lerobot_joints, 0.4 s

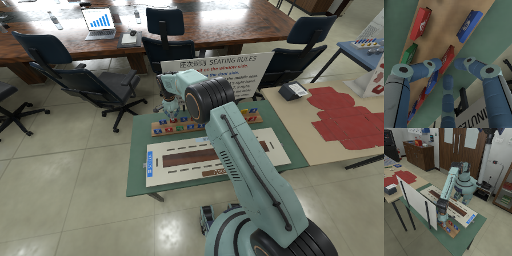R joints -25 57 58 -3 59 22, 572 285 55, -2 0 -100, 100 9 -2, 23, tips 0 -20 147, 17 10 147, -17 10 147. Torso joints 278. Base. Camera 43 205 719, 55 -4 -83, -7 -100 0
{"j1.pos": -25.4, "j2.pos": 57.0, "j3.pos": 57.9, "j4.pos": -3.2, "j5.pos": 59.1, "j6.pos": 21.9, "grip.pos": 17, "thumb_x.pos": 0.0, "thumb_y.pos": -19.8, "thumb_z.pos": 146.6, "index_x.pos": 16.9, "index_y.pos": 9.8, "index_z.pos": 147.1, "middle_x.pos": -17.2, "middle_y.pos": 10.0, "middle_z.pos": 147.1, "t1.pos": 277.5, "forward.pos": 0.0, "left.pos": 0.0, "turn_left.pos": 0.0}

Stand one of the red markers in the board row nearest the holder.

{"j1.pos": -25.2, "j2.pos": 59.8, "j3.pos": 57.1, "j4.pos": -3.3, "j5.pos": 57.1, "j6.pos": 21.8, "grip.pos": 5, "thumb_x.pos": 0.0, "thumb_y.pos": -11.8, "thumb_z.pos": 146.6, "index_x.pos": 8.9, "index_y.pos": 5.1, "index_z.pos": 146.6, "middle_x.pos": -9.2, "middle_y.pos": 5.3, "middle_z.pos": 146.6, "t1.pos": 277.5, "forward.pos": 0.1, "left.pos": 0.0, "turn_left.pos": 0.0}
